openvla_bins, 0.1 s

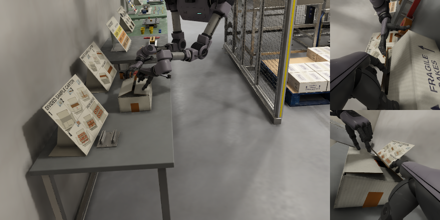R -182 -204 2013, 10 100 0, -53 5 -85, 96, tips 15 -38 107, 29 134 103, 5 134 104, -19 133 102, -45 123 84. L -148 -157 1801, -56 75 36, 44 63 -64, 44, tips 17 -7 125, 24 -88 125, 5 -44 74, -11 -40 66, -27 -37 59. Base. Camera 814, -7 -89 -46

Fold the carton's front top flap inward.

121 118 122 127 128 127 255 128 128 128 128 126 129 128 128 128 128 128 128 128 128 128 134 117 123 128 128 128 115 128 128 128 128 128 128 128 128 128 128 128 128 128 128 128 128 128 128
